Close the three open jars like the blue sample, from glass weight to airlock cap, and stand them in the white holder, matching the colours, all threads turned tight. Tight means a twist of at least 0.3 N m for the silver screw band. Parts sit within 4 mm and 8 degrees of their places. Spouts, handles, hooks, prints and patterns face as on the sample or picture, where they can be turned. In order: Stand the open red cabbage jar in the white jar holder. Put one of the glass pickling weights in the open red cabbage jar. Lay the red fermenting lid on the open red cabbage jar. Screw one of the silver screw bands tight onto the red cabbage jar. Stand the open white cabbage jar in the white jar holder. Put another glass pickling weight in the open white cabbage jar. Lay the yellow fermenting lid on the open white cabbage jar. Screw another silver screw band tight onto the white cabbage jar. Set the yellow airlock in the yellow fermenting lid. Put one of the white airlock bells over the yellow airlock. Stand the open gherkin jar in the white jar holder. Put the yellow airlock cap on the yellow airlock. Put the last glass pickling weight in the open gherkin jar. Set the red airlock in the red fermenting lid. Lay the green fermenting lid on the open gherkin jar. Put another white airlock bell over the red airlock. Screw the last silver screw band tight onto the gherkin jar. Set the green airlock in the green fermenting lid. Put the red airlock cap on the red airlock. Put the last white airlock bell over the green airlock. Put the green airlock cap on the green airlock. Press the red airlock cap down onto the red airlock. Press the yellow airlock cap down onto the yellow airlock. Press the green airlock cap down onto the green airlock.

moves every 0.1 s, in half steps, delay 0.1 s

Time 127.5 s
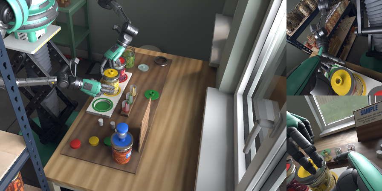C541 R463717514540557572587500451096t515491624i523602625m507602625r490540566l479539559e342679470 L471699528500600501577499564096t515510624i524396624m506396626r490460561l479461555e459643617

L500496500l501500502
hold
Lr500500502l500500502
hold
Lr500501501l500500501
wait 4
Le495516498
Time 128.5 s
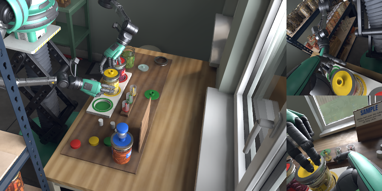C541 R463717514540557572587500451096t515491624i523602625m507602625r490540566l479539559e342679470 L471698528500600501577499564096t515511623i524395624m506395625r490460566l478461560e460643617

Le487540495
Le478558490
Le472562486
Le470558480
Le466556475
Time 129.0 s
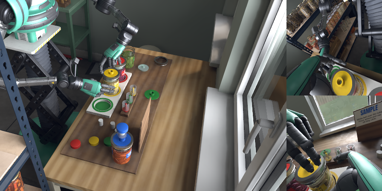C541 R463717514540557572587500451096t515491624i523602625m507602625r490540566l479539559e342679470 L471697528500600500577500564096t515511623i524395624m506395625r490460566l478461560e456652615

Le463554470
L500502500e462552466
Le460548463
Le460542458
L498500501e472526471
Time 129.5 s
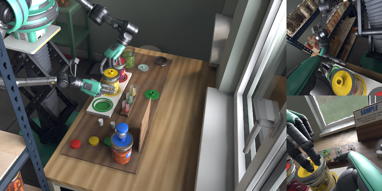C541 R463717514540557572587501451096t515491624i523602625m507602625r490540566l479539559e342679470 L471698528500600500577500564096t515511623i524395624m506395625r490460566l478461560e447666608

L498500501e487510486
hold
hold
hold
hold
hold
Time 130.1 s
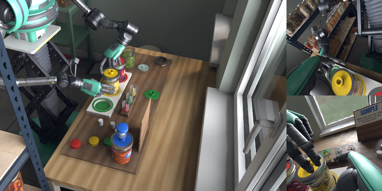C541 R463717514540557572587500451096t515491624i523602625m507602625r490540566l479539559e342679470 L471697528500600501577499564096t515511623i524395624m506395625r490460566l478461560e443669604

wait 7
L506488499500496500500t500493501i500505501m500503500
L514480496500486500500t500487501i500511501m500509500e512490508
L531480491500466500500t500484501i500515501m500513501e524480525
L551492487500446500500t499487500i500512500m500513500e527474538
L563504484500432500500t499487500i500511500m500512500e520480537
